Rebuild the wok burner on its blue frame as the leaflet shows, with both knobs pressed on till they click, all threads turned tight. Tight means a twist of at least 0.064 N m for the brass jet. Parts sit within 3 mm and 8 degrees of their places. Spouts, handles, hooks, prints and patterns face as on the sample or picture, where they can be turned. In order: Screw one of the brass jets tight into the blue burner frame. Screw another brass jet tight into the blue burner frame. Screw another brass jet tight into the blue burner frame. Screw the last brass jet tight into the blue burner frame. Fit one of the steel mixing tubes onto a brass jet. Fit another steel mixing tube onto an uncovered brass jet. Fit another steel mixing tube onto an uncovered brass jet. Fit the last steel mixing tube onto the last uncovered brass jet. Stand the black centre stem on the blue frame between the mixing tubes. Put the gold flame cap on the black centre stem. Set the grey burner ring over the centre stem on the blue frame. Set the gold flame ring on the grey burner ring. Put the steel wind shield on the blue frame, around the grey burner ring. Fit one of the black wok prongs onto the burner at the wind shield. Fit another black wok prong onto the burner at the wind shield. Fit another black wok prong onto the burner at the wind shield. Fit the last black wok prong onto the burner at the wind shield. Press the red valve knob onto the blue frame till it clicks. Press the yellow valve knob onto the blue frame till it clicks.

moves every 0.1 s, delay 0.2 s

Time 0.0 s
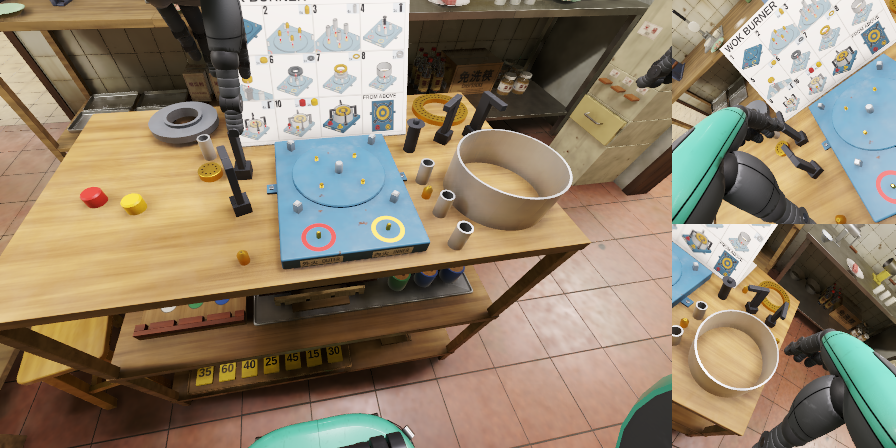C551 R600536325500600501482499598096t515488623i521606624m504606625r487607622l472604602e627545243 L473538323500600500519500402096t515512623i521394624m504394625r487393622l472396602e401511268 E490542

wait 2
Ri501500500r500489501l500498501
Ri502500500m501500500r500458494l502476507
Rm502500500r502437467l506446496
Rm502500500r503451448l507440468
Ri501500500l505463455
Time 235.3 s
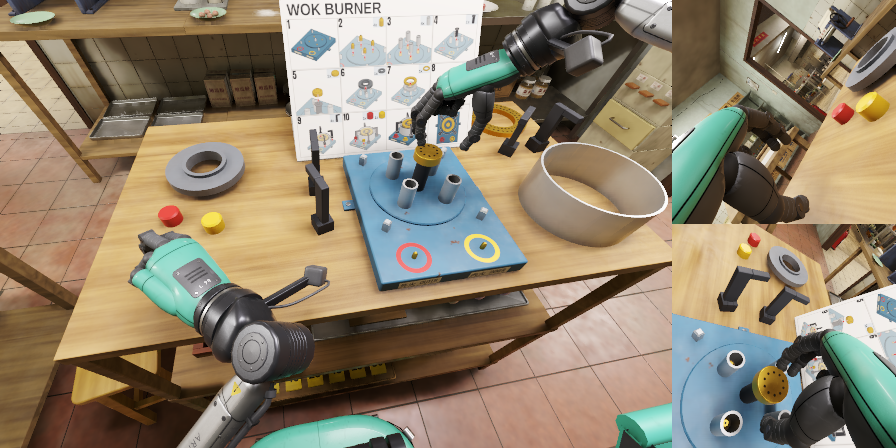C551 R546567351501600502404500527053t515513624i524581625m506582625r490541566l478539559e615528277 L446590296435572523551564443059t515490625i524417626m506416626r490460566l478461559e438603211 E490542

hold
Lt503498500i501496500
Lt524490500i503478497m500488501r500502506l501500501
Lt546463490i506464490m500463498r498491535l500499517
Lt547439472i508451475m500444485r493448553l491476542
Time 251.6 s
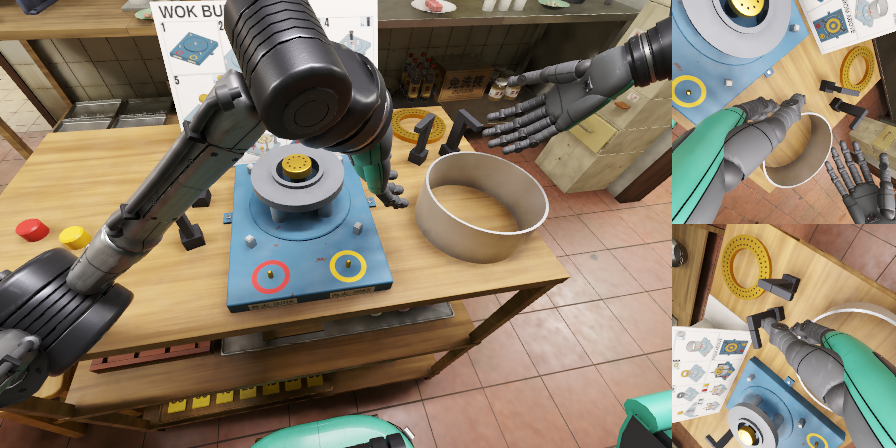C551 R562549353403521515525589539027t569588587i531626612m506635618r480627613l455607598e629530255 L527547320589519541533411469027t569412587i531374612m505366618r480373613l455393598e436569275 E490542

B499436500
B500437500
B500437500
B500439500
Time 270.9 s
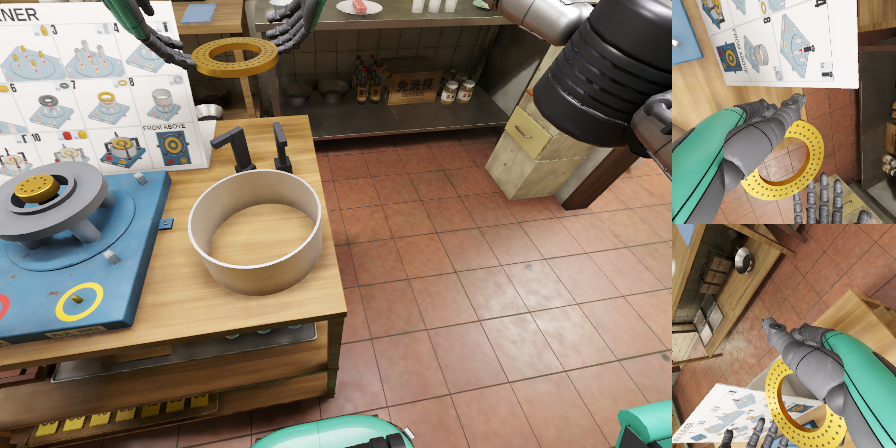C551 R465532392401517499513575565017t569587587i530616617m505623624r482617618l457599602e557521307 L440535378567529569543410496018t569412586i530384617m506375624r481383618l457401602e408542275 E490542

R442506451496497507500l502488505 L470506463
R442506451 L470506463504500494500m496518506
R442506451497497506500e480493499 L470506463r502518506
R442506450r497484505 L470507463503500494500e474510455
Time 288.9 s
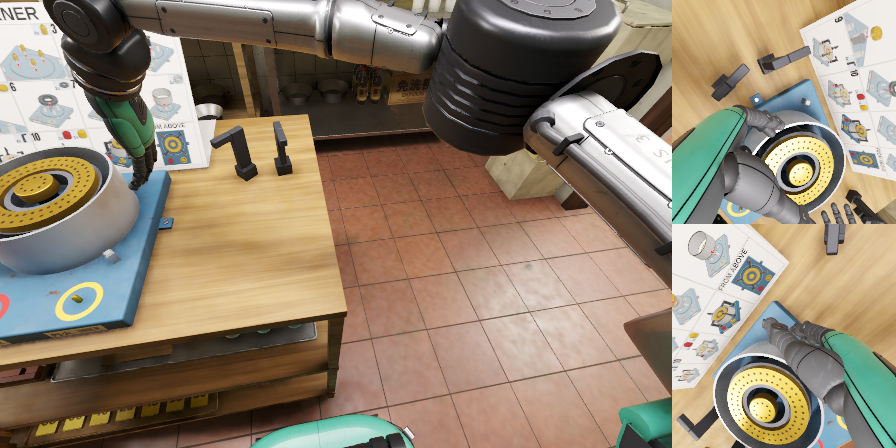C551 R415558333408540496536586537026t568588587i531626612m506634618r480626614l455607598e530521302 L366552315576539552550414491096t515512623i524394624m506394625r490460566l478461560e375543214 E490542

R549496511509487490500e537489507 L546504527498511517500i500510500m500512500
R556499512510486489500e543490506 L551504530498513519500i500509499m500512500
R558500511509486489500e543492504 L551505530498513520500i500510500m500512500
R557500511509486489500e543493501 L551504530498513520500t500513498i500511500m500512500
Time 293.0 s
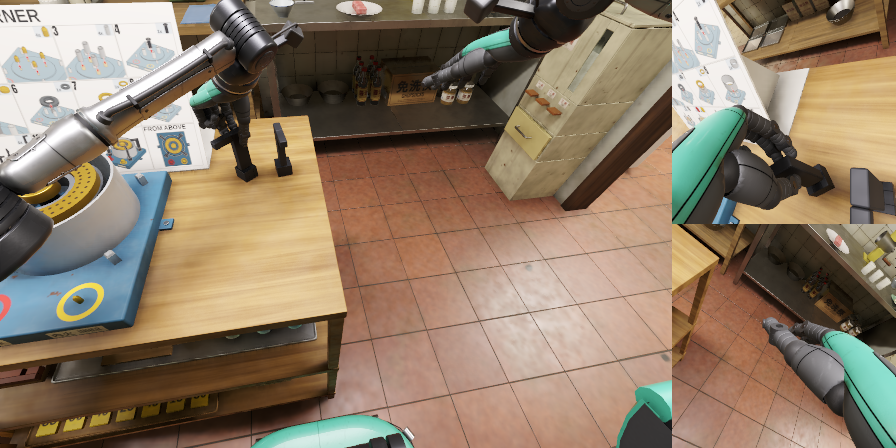C551 R553560360500600500482500598026t568588587i531626612m506634618r480626613l455607598e616522274 L453581366500600500580500440013t515468625i524439625m506440626r490460566l479461560e424546282 E490542

Lt500496499i499501500m500503499
Lt501486496i499504498m499507497r500500498l500500498
Lt502476492i498508496m499512495r500500497
Lt503471488i498512495m499514493r500500497l501500497
Lr500500497
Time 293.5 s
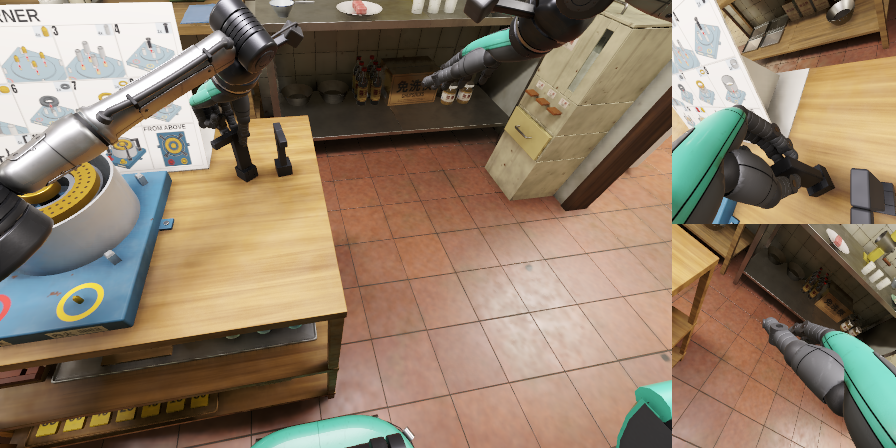C551 R553560360500600500482500598026t568588587i531626612m506634618r480626613l455607598e616522274 L453581366500600500580500440011t515467625i524441626m507441626r490460566l479461560e424546282 E490542

Lm499514493r500500497l501499497
Lt502473489r500500497
L499498499r500500497l500500498
Lr500500497l500500498
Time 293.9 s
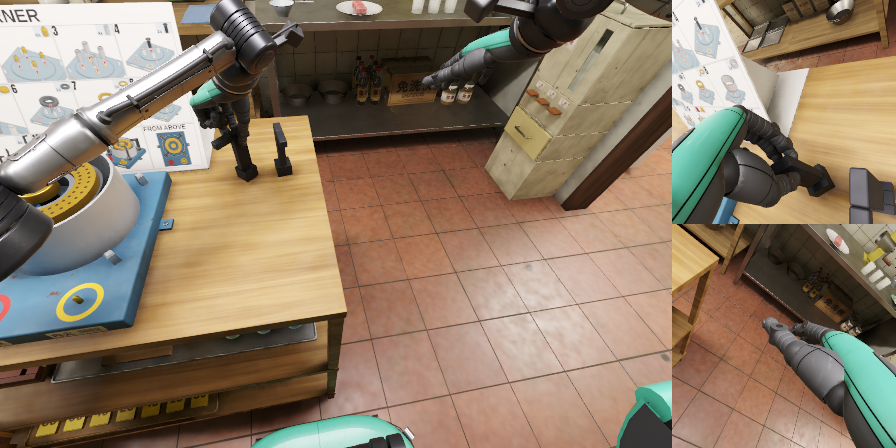C551 R553560360500600500482500598026t568588587i531626612m506634618r480626613l455607598e616522274 L453581366500600500580500440008t516465625i524442625m506442626r490460562l479460556e424546282 E490542

hold
Lr500499498l500499498
L500499500
hold
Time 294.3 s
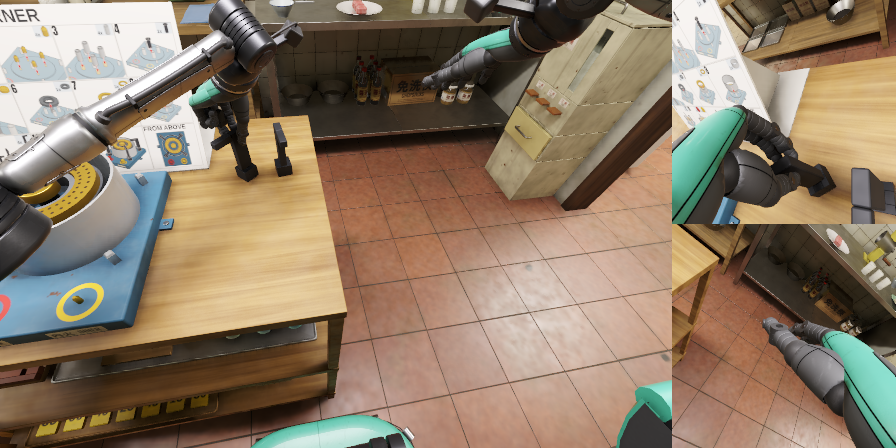C551 R553560360500600500482500598026t568588587i531626612m506634618r480626613l455607598e616522274 L452581366500600500580500440008t516465625i524442625m506442626r490459558l479459553e423546282 E490542

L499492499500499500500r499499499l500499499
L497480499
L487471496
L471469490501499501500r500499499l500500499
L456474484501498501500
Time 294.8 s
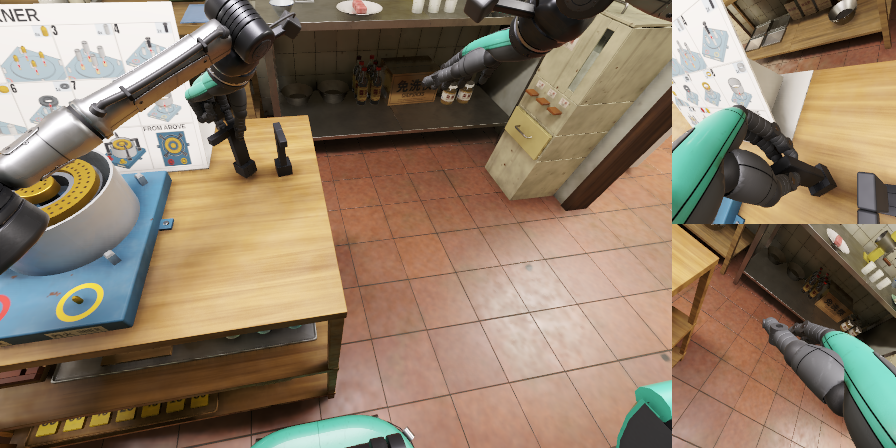C551 R553560360500600500482500598026t568588587i531626612m506634618r480626613l455607598e616522274 L452577366500600500580500440008t515465625i524442625m506442626r490458557l478458552e423545282 E490542

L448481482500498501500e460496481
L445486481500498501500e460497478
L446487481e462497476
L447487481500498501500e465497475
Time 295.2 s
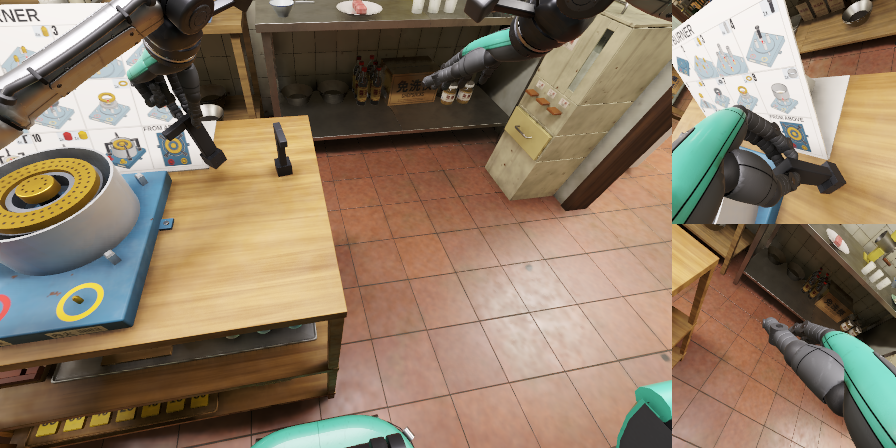C551 R553560360500600500482500598026t568588587i531626612m506634618r480626613l455607598e616522274 L434568359499600501582502442008t515465625i524442625m506442626r490458556l478458551e411542277 E490542

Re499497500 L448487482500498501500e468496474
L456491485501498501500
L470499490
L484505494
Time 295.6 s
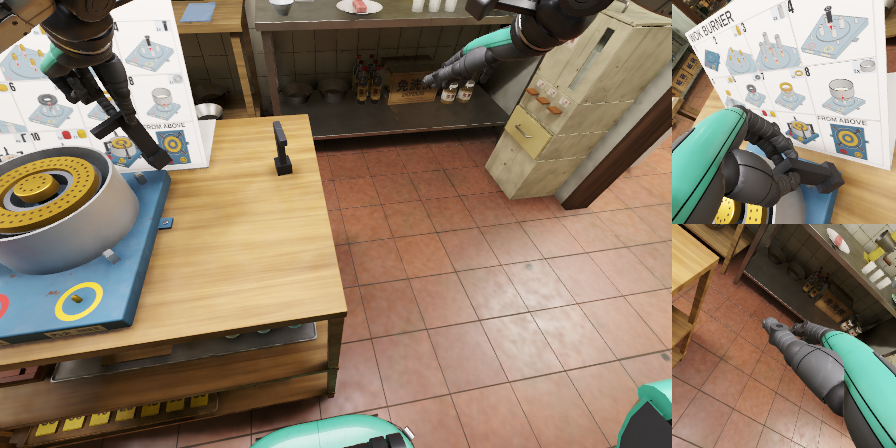C551 R553559360500600500482500598026t568588587i531626612m506634618r480626613l455607598e616521274 L413563352498600502583503444008t515465625i524442625m506442626r490458556l478458551e397541266 E490542

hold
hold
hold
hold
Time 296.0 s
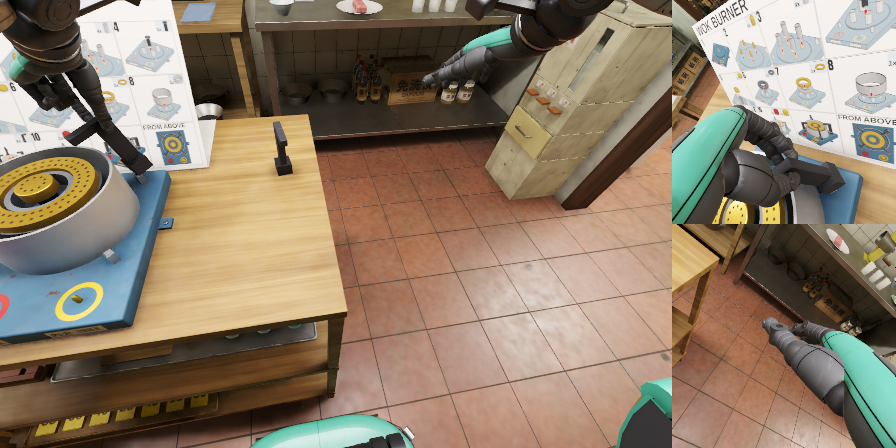C551 R553559360500600500482500598026t568588587i531626612m506634618r480626613l455607598e616521274 L407565350497600502583503445008t515465625i524442625m506442626r490458556l478458551e392542261 E490542

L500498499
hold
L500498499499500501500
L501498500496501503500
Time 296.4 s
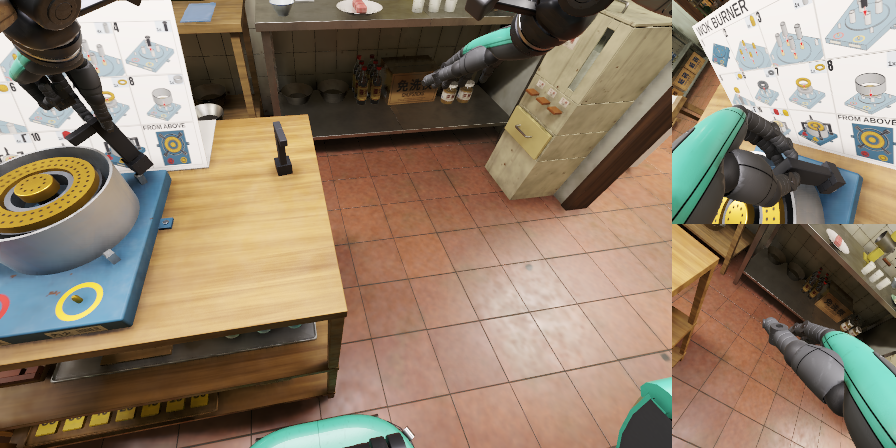C551 R553559360500600500482500598026t568588587i531626612m506634618r480626613l455607598e616521274 L407565350497600502583504445008t515465625i524442625m506442626r490458556l478458551e392542261 E490542

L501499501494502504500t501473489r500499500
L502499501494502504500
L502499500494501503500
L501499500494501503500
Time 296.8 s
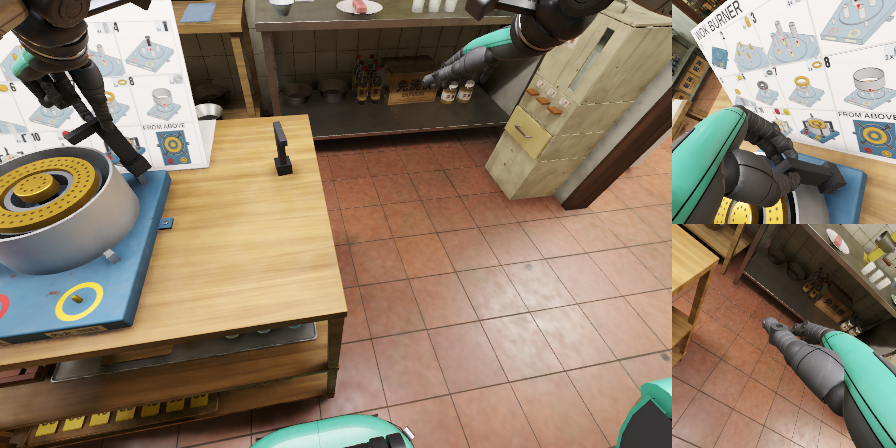C551 R553559360500600500482500598026t568588587i531626612m506634618r480626613l455607598e616521274 L407565350493600496582503443008t515465625i524442625m506442626r490457556l478458551e394541263 E490542

L501501500495502503500
L501505500497501502500
L501508499
L500509499
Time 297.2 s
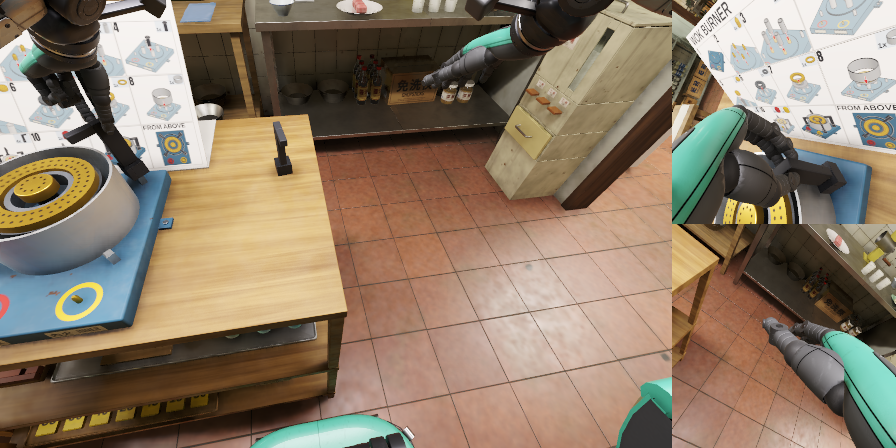C551 R553559360500600500482500598026t568588587i531626612m506634618r480626613l455607598e616521274 L407566350489599489581502441008t515465625i524442625m506442626r490457556l478458551e396540266 E490542

L500509499
L500508500
L500507500
L500505500
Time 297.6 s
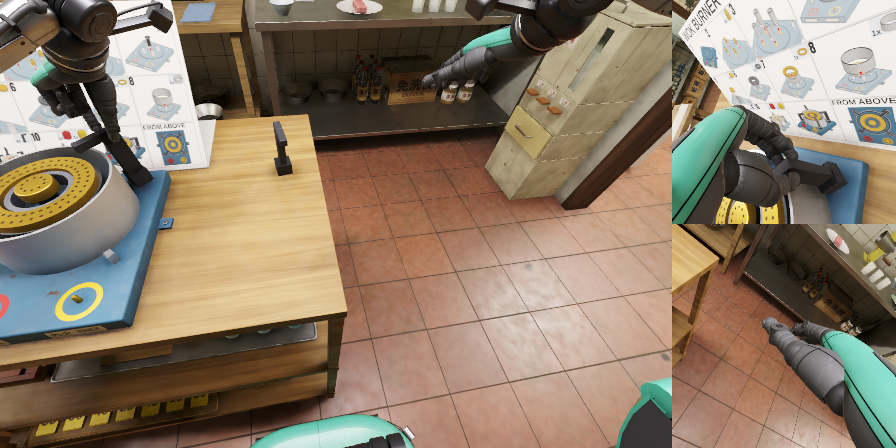C551 R553559360500600500482500598026t568588587i531626612m506634618r480626613l455607598e616521274 L407570350489599488581502442008t515465625i524442625m506442626r490457556l478458551e396542266 E490542

L500505499
hold
hold
hold
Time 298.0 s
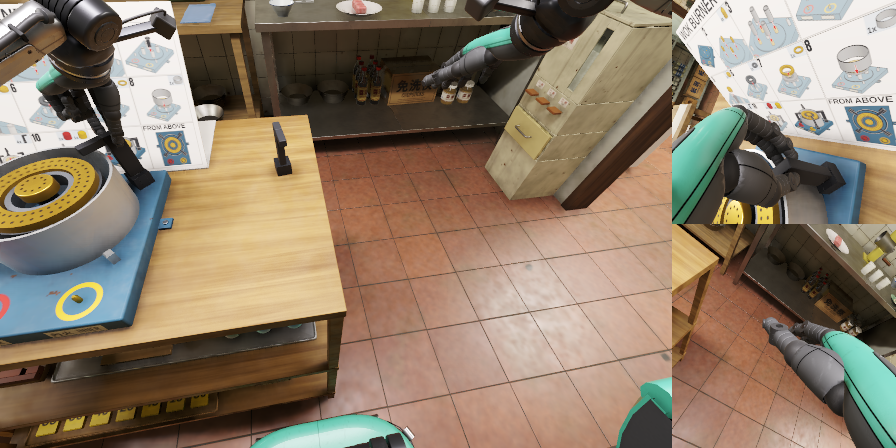C551 R553559360500600500482500598026t568588587i531626612m506634618r480626613l455607598e616521274 L407571350489599489581503441008t515465625i524442625m506442626r490457556l478458551e396543266 E490542

L499499500500500500500
hold
hold
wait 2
L500498500
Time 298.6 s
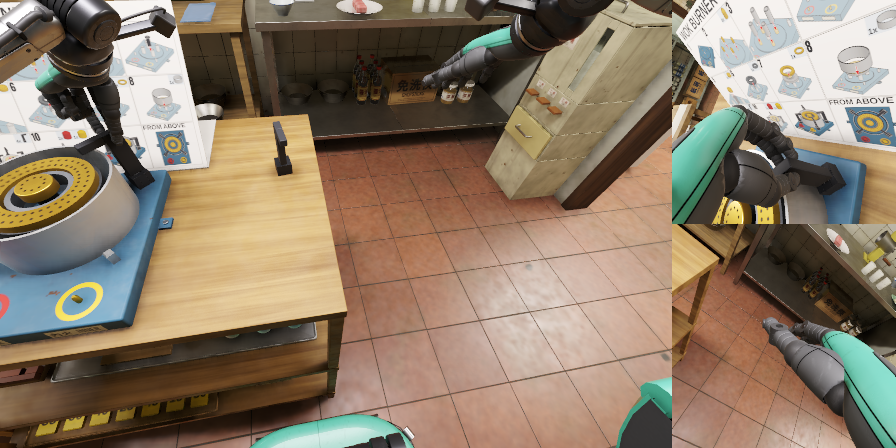C551 R553559360500600500482500598026t568588587i531626612m506634618r480626613l455607598e616521274 L407571350489599489581502441008t515465625i524442625m506442626r490457556l478458551e396542265 E490542

hold
hold
hold
hold
hold
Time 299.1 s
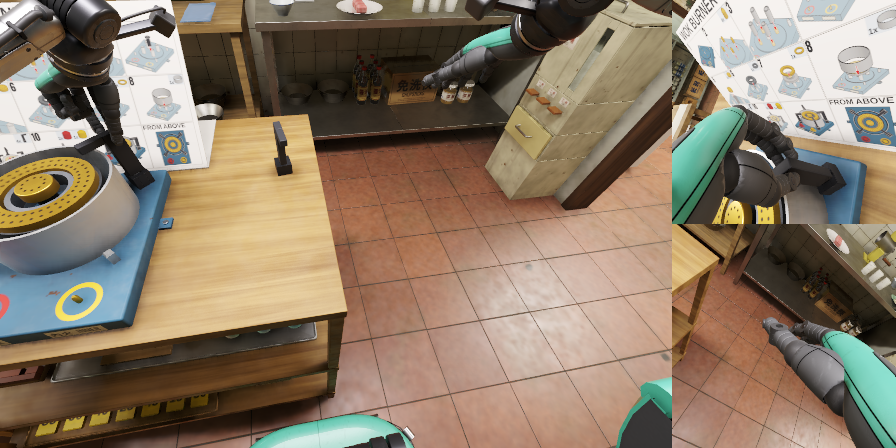C551 R553559360500600500482500598026t568588587i531626612m506634618r480626613l455607598e616521274 L407571350489599489581502441008t515465625i524442625m506442626r490457556l478458551e396542266 E490542

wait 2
L500501499t501476491m499513494
L499505498t500489496i499505498m500506497
L499506498499500500500t500501500i500499500m501500500
L498503499m500499500
L499492500t500501500i500498500m500498500
L503479501500502500500t500501500i500498500m500498500
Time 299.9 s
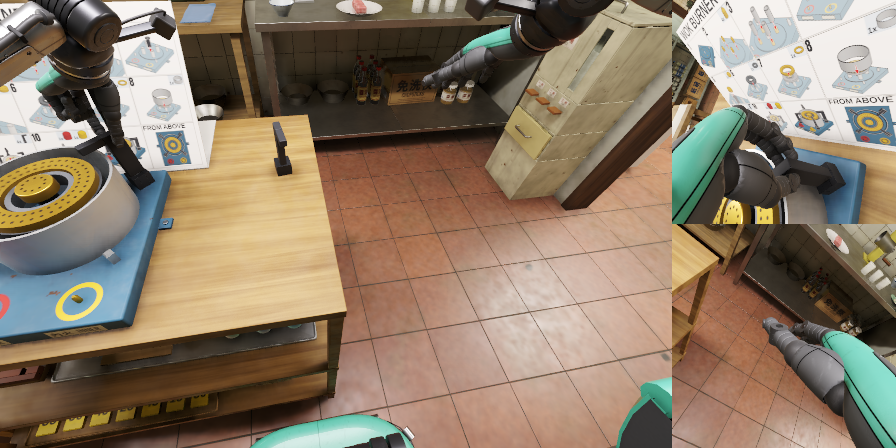C551 R553559360500600500482500598026t568588587i531626612m506634618r480626613l455607598e616521274 L407572350489599489581503441010t515467625i524441625m506442626r490457556l478458551e396543266 E490542

L515474504501512499500t500503500i500496500m500496500
L528479507501523499500t500508499i500491500m500491499r500502503l501501504
L536489510501532498500t500512499i500486500m500487499r500503504l500501503
L539498511501537498500t500512499i500487500m500487499r500501505l501502506
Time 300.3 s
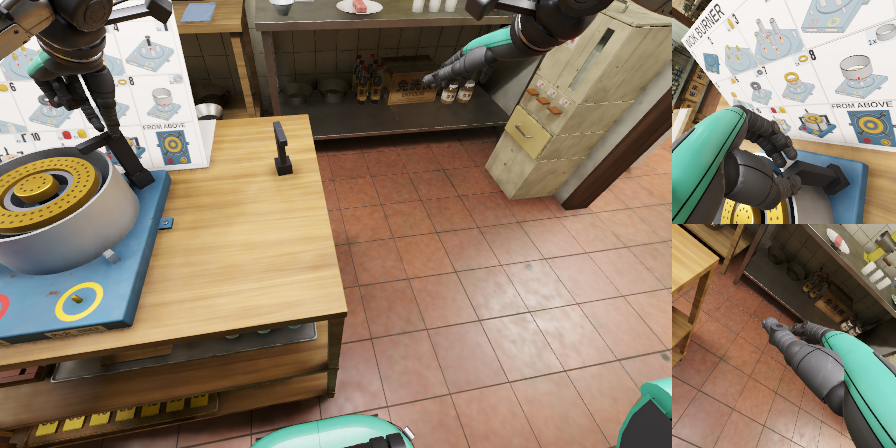C551 R553559360500600500482500598026t568588587i531626612m506634618r480626613l455607598e616521274 L409566350489599489577502437016t515469625i524438625m506439626r490457556l478458551e397541266 E490542

L539503511501538497500t500507500i500493500m500492500r500501503l500501503e496503496
L539503511501539497500m500497500l500500503e498502498
L539502511501539496500r500500502l500500502
L539502512500539496500r500500502
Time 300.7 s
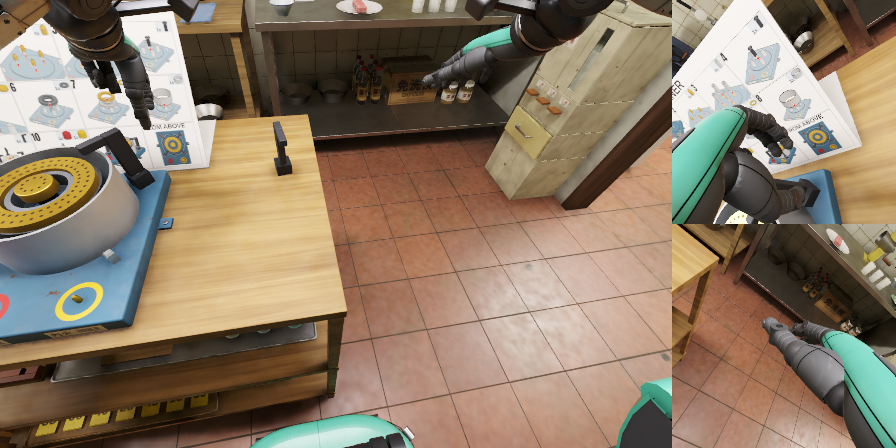C551 R553559360500600500482500598026t568588587i531626612m506634618r480626613l455607598e616521274 L424563355488599496539501408043t515482624i524424625m506424625r490459561l478461556e396541266 E490542

L538503512499539497500r500500502
L539503512499539497500r500500502l501500501
L539503512499539496500r500500502
L539503512499539497500r500500502
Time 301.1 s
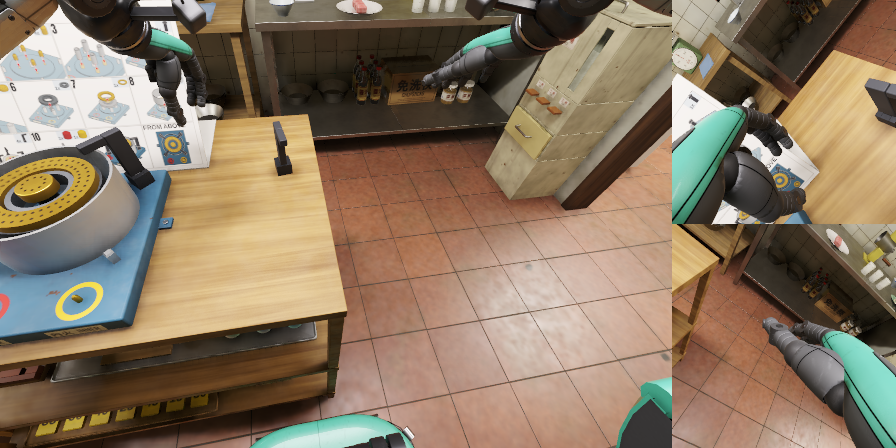C551 R553559360500600500482500598026t568588587i531626612m506634618r480626613l455607598e616521274 L440564361491600501486500401044t515483624i524424625m506424625r490460564l478461558e398542268 E490542

L539502512499539497500l500500501
L539502513498539498500
L537503512498537498500
L535503511498534499500
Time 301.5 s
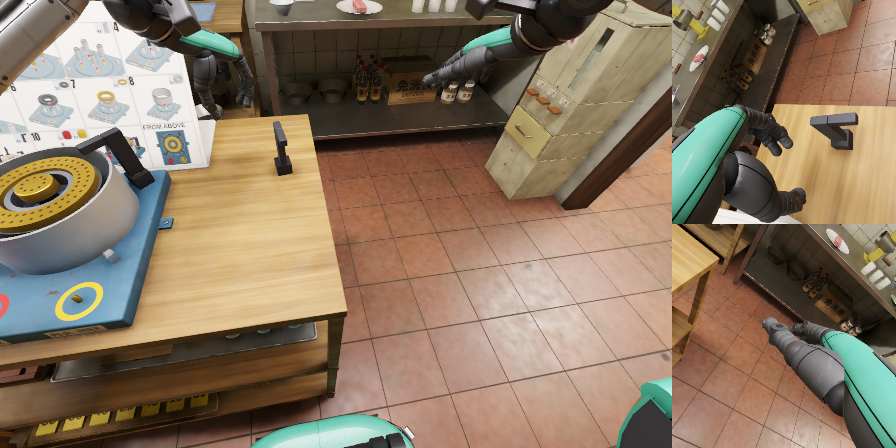C551 R553559360500600500482500598026t568588587i531626612m506634618r480626613l455607598e616521274 L456565366496600502437499423044t515483624i524424625m506424625r490460566l479461559e409543275 E490542

L526508508499526499500
L517513505500516500500
L506513502
L501506500500502500500
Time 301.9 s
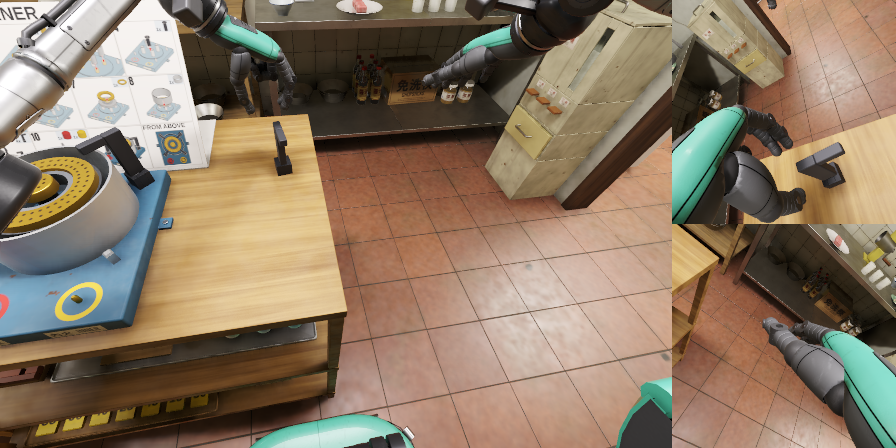C551 R553559360500600500482500598026t568588587i531626612m506634618r480626613l455607598e616521274 L469567370499600500409499460044t515483624i524424625m506424625r490460566l479461560e429536285 E490542

hold
L500499500
hold
hold
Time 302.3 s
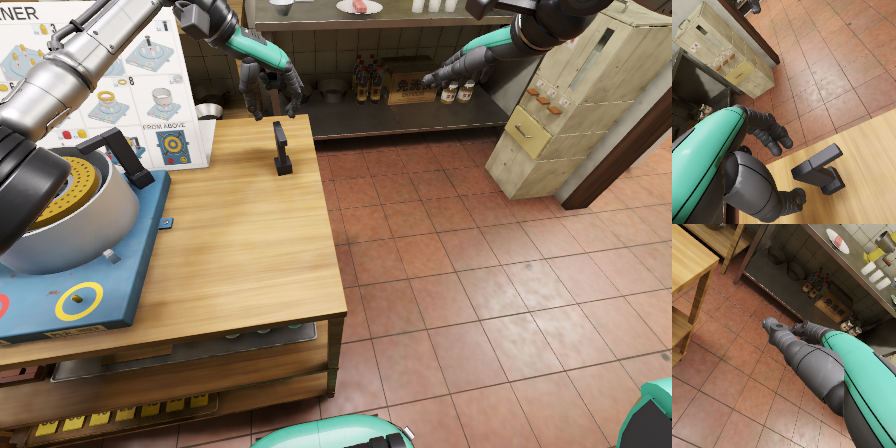C551 R553559360500600500482500598026t568588587i531626612m506634618r480626613l455607598e616521274 L471571371499600500406499465044t515483624i524424625m506424625r490460566l479461560e433536286 E490542

hold
L500506498500499500500t500498500i500501500m500501500
L501513496500498499500t500495500i500505500m500505500
L501517496t500495500
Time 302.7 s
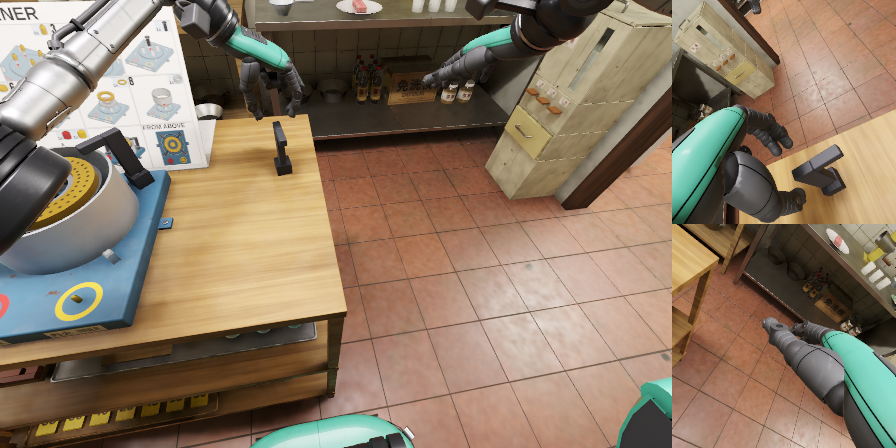C551 R553559360500600500482500598026t568588587i531626612m506634618r480626613l455607598e616521274 L471570371499600500406499465044t515483624i524424625m506424625r490460566l479461560e433536286 E490542

L500516497t500495500i500504500m500505500
L501516498t500496500i500504500m500505500
L501514499t500496500i500504500m500505500
L500509500t500496500i500504500m500505500
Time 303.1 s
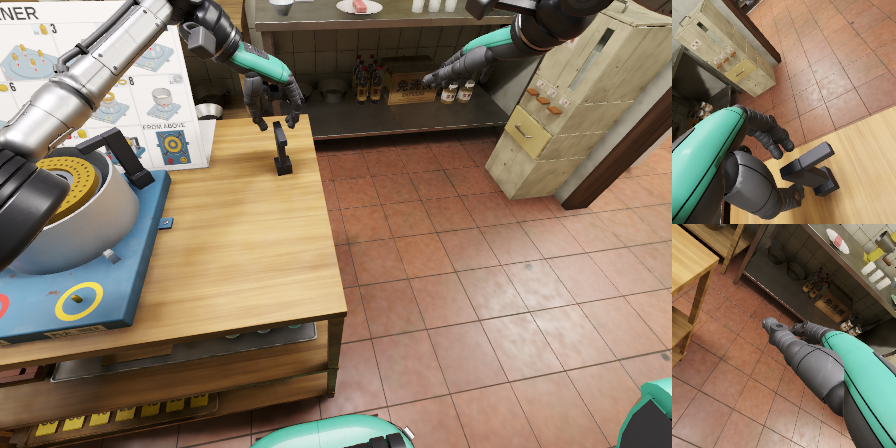C551 R553559360500600500482500598026t568588587i531626612m506634618r480626613l455607598e616521274 L472576370500600500407500464034t515478624i524429625m506429625r490460566l479461560e430541284 E490542

Lt500496500i500504500m500505500
Lt500495500i500504500m500505500
Lt500495500i500504500m500505500
Lt500495500i500504500m500505500
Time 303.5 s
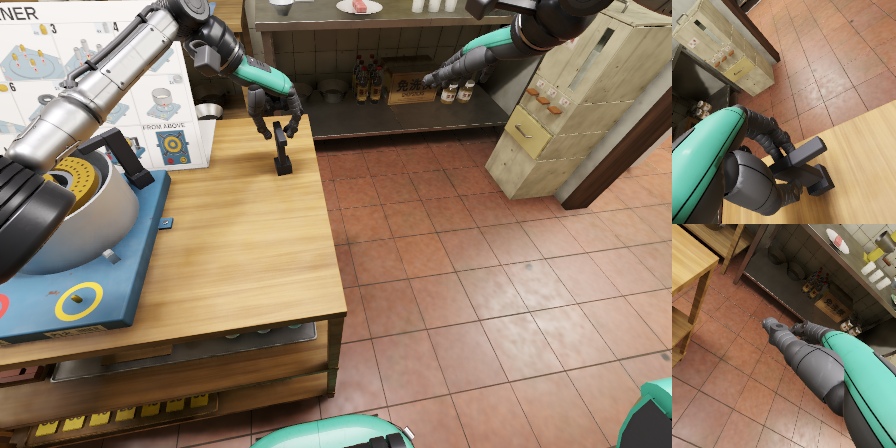C551 R553559360500600500482500598026t568588587i531626612m506634618r480626613l455607598e616521274 L472580370500600500407500464023t515473625i524434625m506435625r490460566l479461560e430543284 E490542

Lt500495500i500504500m500505500
Lt500495500i500504500m500500499
Lt500500499i499505500m500499499
L500500500500499500500t500498499i499500500m500502499
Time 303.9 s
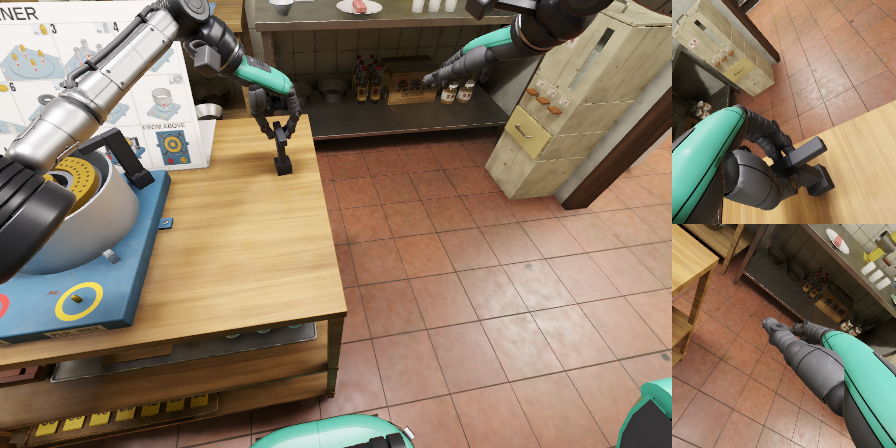C551 R553559360500600500482500598026t568588587i531626612m506634618r480626613l455607598e616521274 L472580370500600500407500464013t515467625i524439625m506440626r490460566l479461560e430543284 E490542

Lt501489496i499504498m500507498r500500499l500500499
Lt502479493i499508497m499511496r500500497l500500497
Lt503473490i498512496m499513495l501500497
L498493498i498511496r500500497
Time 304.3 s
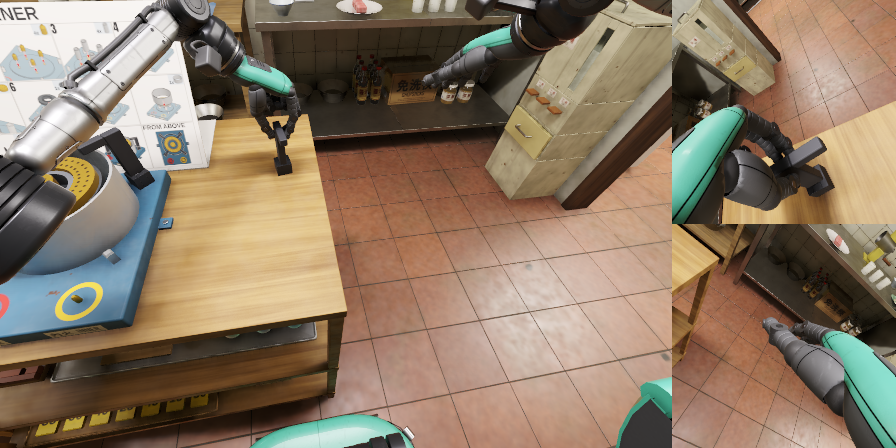C551 R553559360500600500482500598026t568588587i531626612m506634618r480626613l455607598e616521274 L472580370500600500407500463011t515466624i524440625m506441625r490460566l478461560e430543284 E490542

L495483496500498500500m499512494r500500497l501499498e488493498
L485472491501496500500t502476490r500500497l501500498
L472464483501494500500i498512495m500513493r500500497l500500498
L461464476500494500500r500500497l500500498
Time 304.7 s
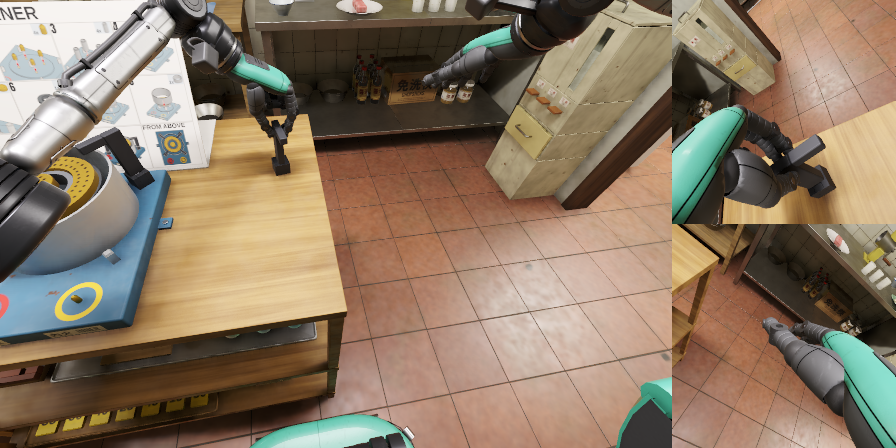C551 R553559360500600500482500598026t568588587i531626612m506634618r480626613l455607598e616521274 L471578369500600500407500462008t515464624i524441625m506441626r490460562l479460556e428543283 E490542

L458464473500494499500
L458465473500493499500i498511496r500499498l500499498
L458466474500493500500
L458466474500494500500
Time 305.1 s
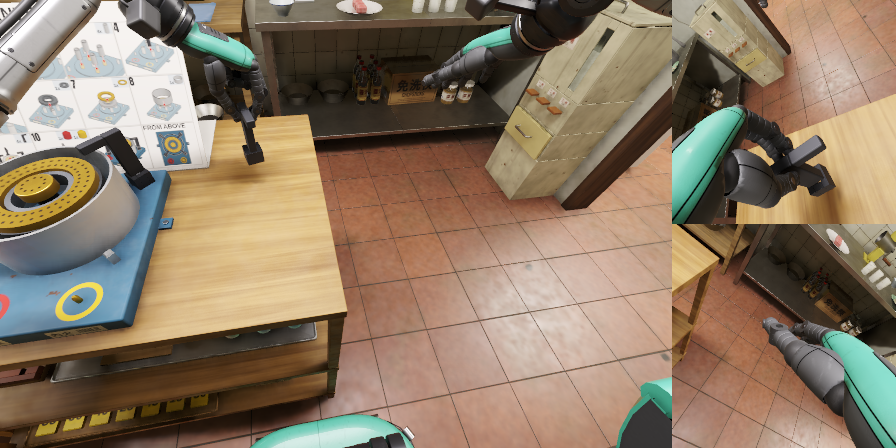C551 R553559360500600500482500598026t568588587i531626612m506634618r480626613l455607598e616521274 L460567362500600501410500456008t515465624i524441625m507441625r490460559l479460554e412542277 E490542

L458465474500494499500r499499499l500499499
L458465474499493499500e473489477
L457466474499493499500e475487477
L455469477500493500500r500499499l500500499e478488478
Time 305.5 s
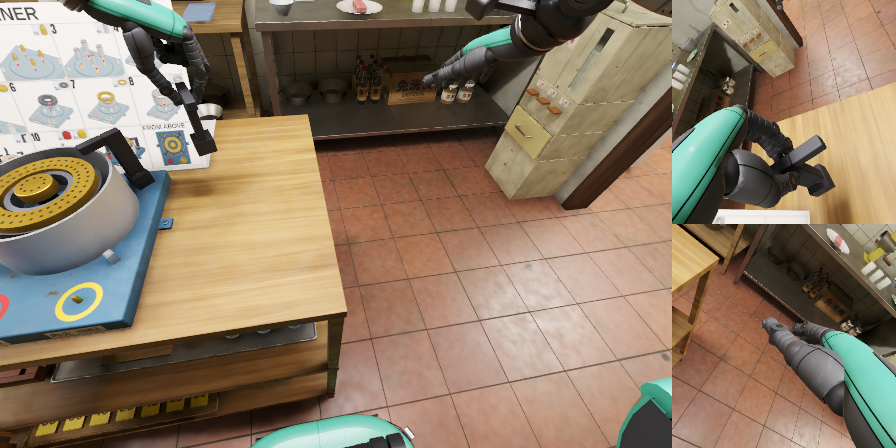C551 R553559360500600500482500598026t568588587i531626612m506634618r480626613l455607598e616521274 L443554352500600502415501448008t515465624i524441625m507441625r490459558l479459552e398541268 E490542

L451473481500494500500e482490480
L448479487500494500500e485489482
L444485492500494500500e489491486
L443490497500493500500e493492491
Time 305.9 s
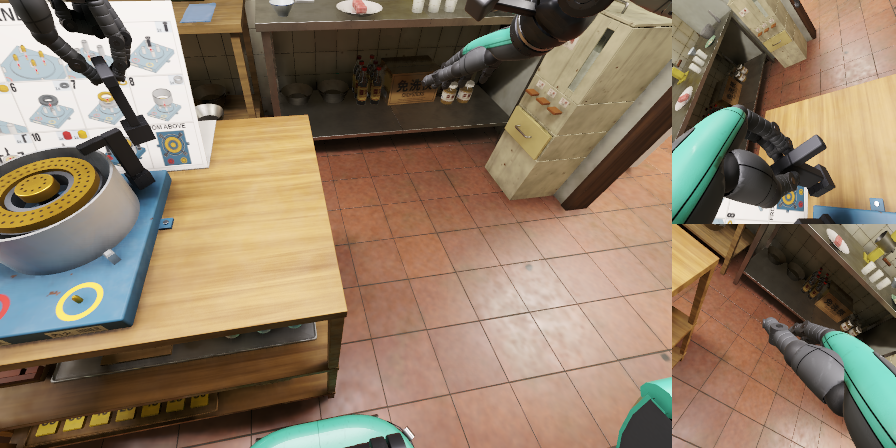C551 R553559360500600500482500598026t568588587i531626612m506634618r480626613l455607598e616521274 L423540341501600502421502438008t516465624i524441625m507441625r490458556l478458551e389536259 E490542

L442495501500493500500e496491495
L443497504500493500500
L443498505500494500500
L443500504500494500500
